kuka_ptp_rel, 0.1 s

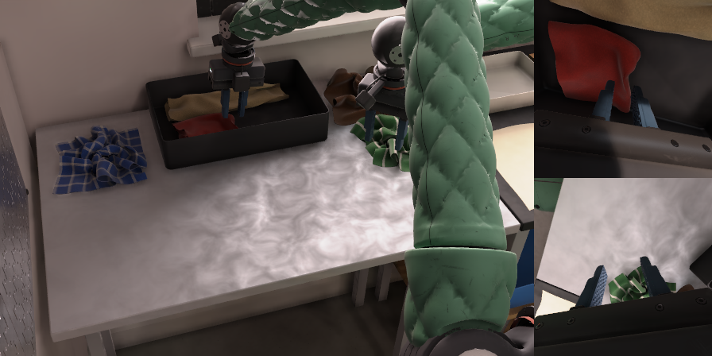R joints 117 8 -105 99 -65 77 -62, 650 203 144, 0 -1 -100, 55 84 0, 50. L joints 129 -7 146 84 30 54 -24, 870 485 71, -2 11 -99, 20 -97 -11, 26. Torso joints 550. Camera -356 519 943, 75 -7 -66, -9 -100 0

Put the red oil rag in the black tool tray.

L: PTP_REL {A1 0.13, A2 -0.41, A3 -1.45, A4 -0.04, A5 1.70, A6 1.22, A7 -1.57}
